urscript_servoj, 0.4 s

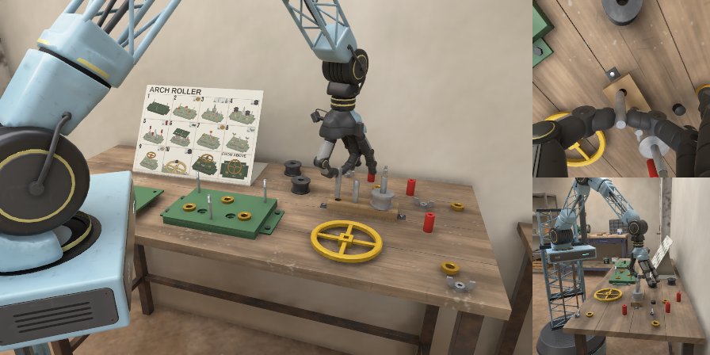R joints -27 38 1 98 -1 43 8, 678 321 102, 1 0 -100, 94 35 1, 10, tips 0 -18 157, 30 106 172, 0 15 159, -30 99 175. Torso joints 496. Base. Camera 244 -537 510, 24 88 -40, 96 -27 -1
servoj([-0.4676, 0.6677, 0.0183, 1.7089, -0.0254, 0.7573, 0.1457])
rq_move(238)
set_thumb([0.000, -0.018, 0.157])
set_index([0.030, 0.106, 0.172])
set_middle([0.000, 0.015, 0.159])
set_ring([-0.030, 0.099, 0.175])
set_torso([0.496])
set_base([0.000, 0.000, 0.0000])

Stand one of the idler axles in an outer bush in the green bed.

servoj([-0.5367, 0.5216, 0.0007, 1.9178, -0.0078, 0.6994, 0.2765])
rq_move(255)
set_thumb([0.000, -0.011, 0.153])
set_index([0.030, 0.102, 0.174])
set_middle([0.000, 0.003, 0.153])
set_ring([-0.030, 0.096, 0.176])
set_base([0.000, 0.000, -0.0001])
